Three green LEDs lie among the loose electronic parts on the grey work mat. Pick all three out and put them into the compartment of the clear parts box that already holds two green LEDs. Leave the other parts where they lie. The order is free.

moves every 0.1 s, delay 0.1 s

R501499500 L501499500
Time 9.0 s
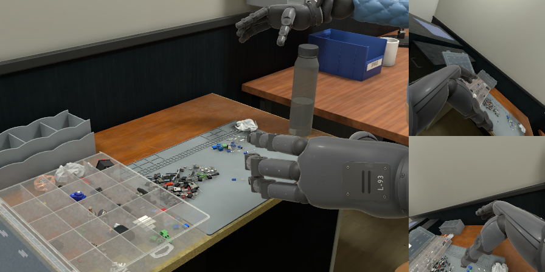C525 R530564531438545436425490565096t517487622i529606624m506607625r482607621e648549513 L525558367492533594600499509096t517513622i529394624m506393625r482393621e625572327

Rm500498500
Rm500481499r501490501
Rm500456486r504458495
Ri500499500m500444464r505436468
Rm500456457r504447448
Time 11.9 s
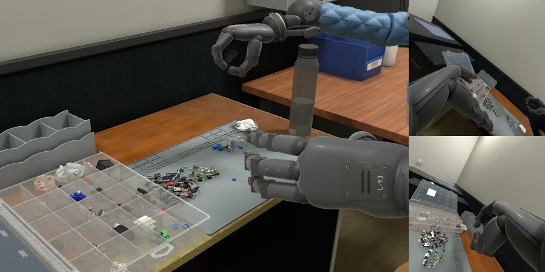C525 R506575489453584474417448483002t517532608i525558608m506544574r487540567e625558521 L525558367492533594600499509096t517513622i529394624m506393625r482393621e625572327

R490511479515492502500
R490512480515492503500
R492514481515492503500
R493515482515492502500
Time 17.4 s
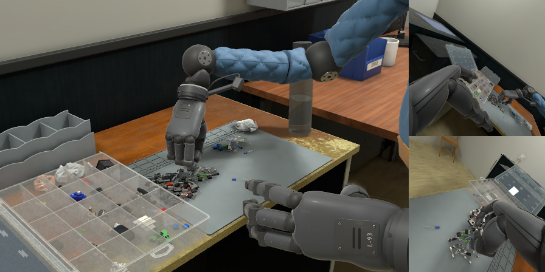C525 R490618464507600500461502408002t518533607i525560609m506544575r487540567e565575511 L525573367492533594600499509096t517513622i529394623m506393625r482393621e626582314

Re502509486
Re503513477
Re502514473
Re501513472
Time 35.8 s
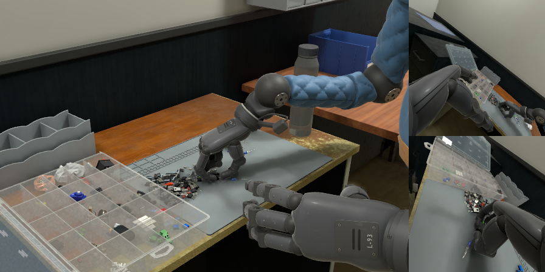C525 R503626464495600497401495486002t517533607i525558609m506545565r487542559e598586505 L525573367492533594600499509096t517513622i529394623m506393625r482393621e626582314

hold
R501498500
R501494500
R499487500t500500501i500501500m500499502r500500501
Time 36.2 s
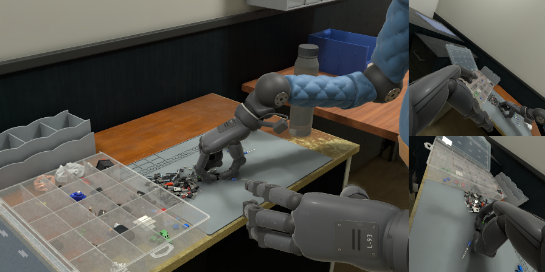C525 R503626464496600497401495486004t517532608i525558609m506545565r487542559e598586505 L525573367492533594600499509096t517513622i529394623m506393625r482393621e626582314

R496479501t500502500m500499505r500499504
R494474501m500499507r500499505
R492475501m500500507r500499505
R494482502m500500505r500499504
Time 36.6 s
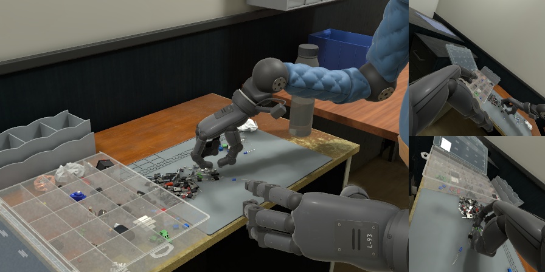C525 R501617464495600497401495486002t517533608i525559609m506544570r487541563e595585506 L525573367492533594600499509096t517513622i529394624m506393625r482393621e626582314

R497491502m500500503r500500503
R500497500r500500502
Rm500500501
hold
hold
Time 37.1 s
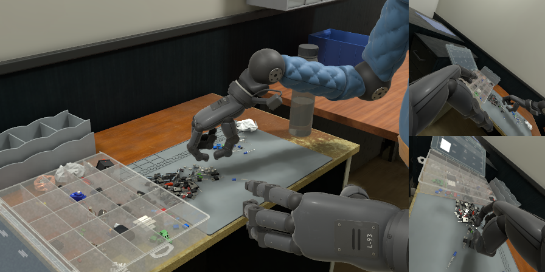C525 R500614464496600497401495486002t517533608i525559609m506544574r487540566e592585507 L525573367492533594600499509096t517513622i529394624m506393625r482393621e627582314

R500500501501499499500
R499501502503496498500e494500498
R498503503504494497500e493501495
R498505504505491495500e490502494
R498507505506488494500e487502494
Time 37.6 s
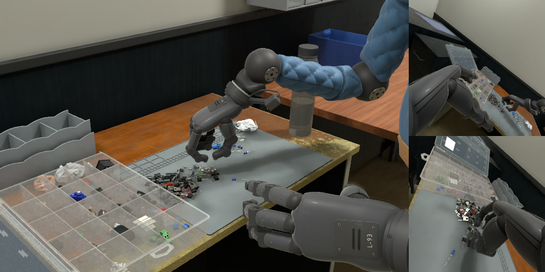C525 R499615465498600501402499481002t517533608i525559609m506544575r487540566e590585506 L525573367492533594600499509096t517513622i529394623m506393625r482393621e627582314

R496506506506485494500e485501493
R496506505505483493500e483500492
R496505504505480493500e481500491
R495503502504478493500e480500490
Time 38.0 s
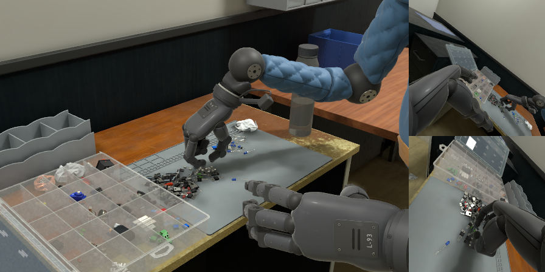C525 R497619468507599510409511460002t517533608i525559609m506544575r487540566e584586503 L525573367492533594600499509096t517513622i529394623m506393625r482393621e627582314

R495501501502476494500e479499489
R495499499500475495500e480498490
R495498498498475497500e481498491
R495496497497476498500e482497491
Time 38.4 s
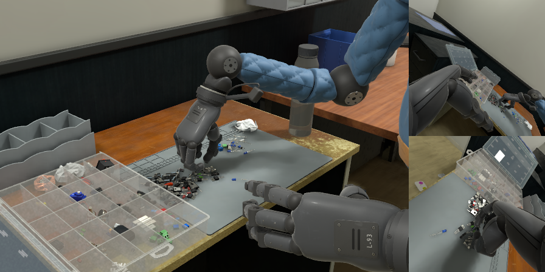C525 R495620468511598517430520431002t517533608i525559609m506544575r487540566e576585499 L525573367492533594600499509096t517513622i529394624m506393625r482393621e627582314

R496495496496478500500e483497491
R496494495496480501500e485497492
R496494495496483501500e487497493
R497494497496486501500e489497495
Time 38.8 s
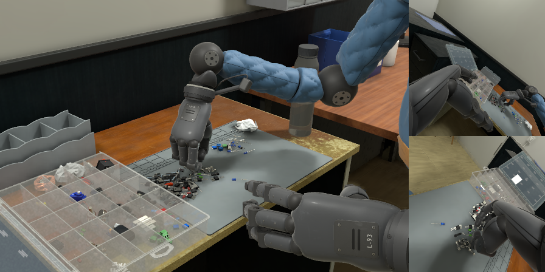C525 R493619466507599515458516411002t517533608i525559609m506544575r487540566e569584495 L525573367492533594600499509096t517513622i529394624m506393625r482393621e627582314

R498495498497490501500e492497496
R499497498498495501500
R501498499499498501500
hold
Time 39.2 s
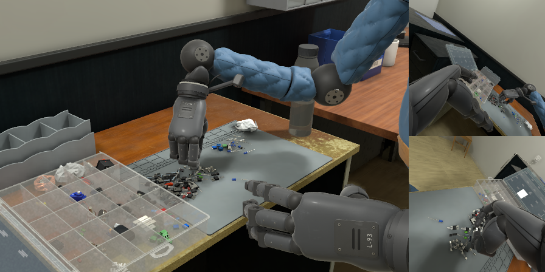C525 R491617465503599511472511405002t517533608i525559609m506544575r487540566e566583493 L525573367492533594600499509096t517513622i529394624m506393625r482393621e627582314

R501499500500500500500
hold
R501499501t500502500i500498500
R507505504499499501500t500502499i500498499
R513513507498497502500t501504498i500496498m500500497r500500498
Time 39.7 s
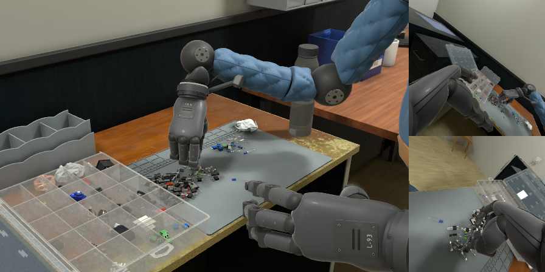C525 R491617465503599510473511404001t517534608i525559609m506544575r487540566e566583493 L525573367492533594600499509096t517513622i529394623m506393625r482393621e627582314

R513516506497497502500t500500499i500499500m500500501r500500501
R510515505498499502500t500501499i500498499m500500499r500500499
R506509502t500499501i500500501m500500502r500500501
R503502500
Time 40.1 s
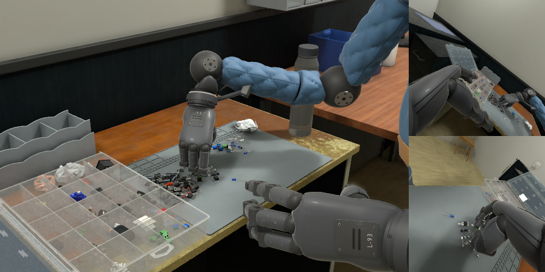C525 R496624468500600507476507403000t517536606i525556608m506544574r487540566e572585496 L525573367492533594600499509096t517513622i529394623m506393625r482393621e627582314

R501499500t500502499i500498499m500500498r500500498
Rt500501500i500500501m500500501r500500501
Rm500500501r500500501
R500499500500499500500t500500501i500501501m500500501
Ri500501500
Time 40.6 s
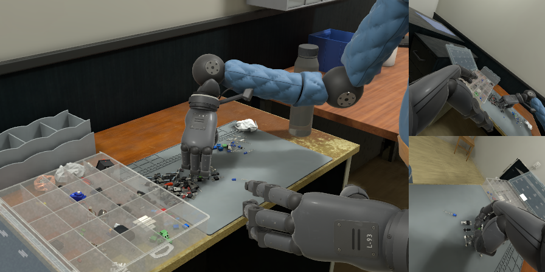C525 R496625468500600507476507403000t517537607i525556609m506544575r487540566e573585496 L525573367492533594600499509096t517513622i529394624m506393625r482393621e627582314

R501501500
R501502500
R501503500
R501503500
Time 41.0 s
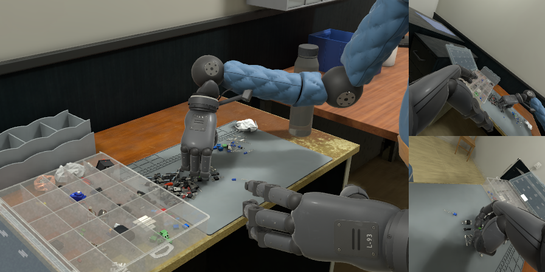C525 R496626468500600507476507403000t517537607i525556609m506544575r487540567e573585496 L525573367492533594600499509096t517513622i529394624m506393625r482393621e627582314

R501504500
R502505500
R501498500
hold
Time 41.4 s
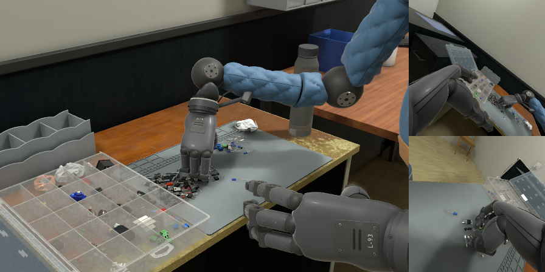C525 R496627467499600507476507403000t517537607i525555607m506544575r487540567e573585495 L525573367492533594600499509096t517513622i529394624m506393625r482393621e627582314

hold
hold
hold
hold
Ri500501501
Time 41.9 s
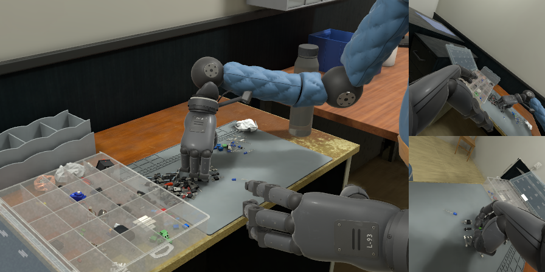C525 R496626468500600507476507403000t517537607i525556609m506544575r487540567e573585496 L525573367492533594600499509096t517513622i529394624m506393625r482393621e627582314

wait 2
R502499500t500502500i500498500
R503499500t500504500i500495500
Rt500504500
R501499500t500504500i500496500
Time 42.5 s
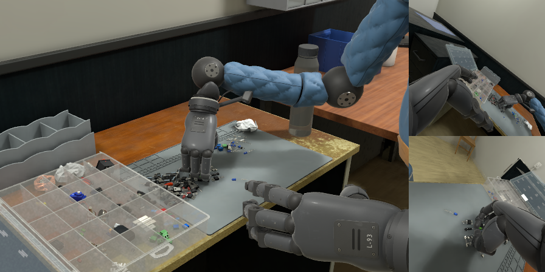C525 R496626468500600507477507403000t517538607i525554609m506544575r487540567e573585496 L525573367492533594600499509096t517513622i529394624m506393625r482393621e627582314

Rt500501499i500499499
Rt500502499i500497498m500500498r500500498
Rm500500497r500500497
Rm500500497
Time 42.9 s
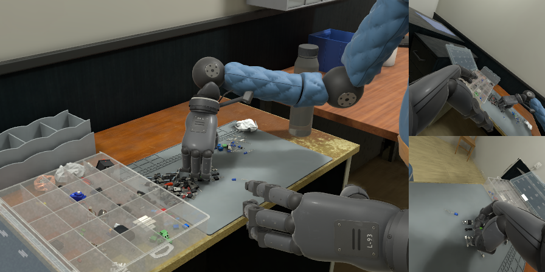C525 R497626468500600507476507403000t517540607i524552609m506544574r487540567e573585496 L525573367492533594600499509096t517513622i529394623m506393625r482393621e627582314

R501496500i500498499m500500497r500500497
R501494500m500500497
R501491501r500501498
R501489500
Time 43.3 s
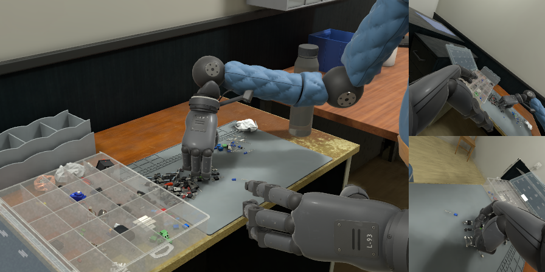C525 R497626468500600507477507403000t517540607i524551609m506544570r487540563e573585496 L525573367492533594600499509096t517513622i529394624m506393625r482393621e627582314

R500488500
R500488500
R501492500
hold
